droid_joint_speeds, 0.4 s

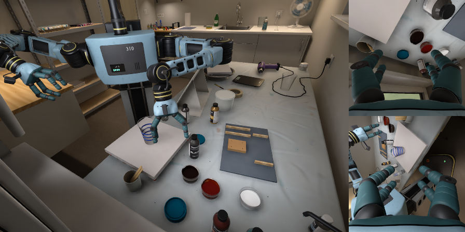R joints 63 120 -53 135 -30 71 -68, 297 -258 335, 12 69 -71, -12 -70 -70, 48, tips 18 -32 131, 19 32 131, -19 32 131, -19 -32 131. L joints 93 46 -93 112 72 -84 -28, 503 164 201, 33 7 -94, 8 99 10, 96, tips 19 56 131, 19 -56 131, -19 -56 131, -19 56 131. Torso joints 674. Base. Camera 961 136 602, -82 8 -57, 14 99 -6

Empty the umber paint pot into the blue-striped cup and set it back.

[-0.01, 0.00, -0.02, 0.01, -0.01, -0.02, -0.02, 0.57, 0.000, 0.000, 0.000, 0.000, 0.000, 0.000, 0.000, 0.000, 0.000, 0.000, 0.000, 0.000, -0.16, -0.07, -0.11, -0.20, -0.29, 0.08, 0.64, 0.13, 0.000, 0.000, 0.000, 0.000, 0.000, 0.000, 0.000, 0.000, 0.000, 0.000, 0.000, 0.000, 0.008, 0.000, 0.000, 0.000]
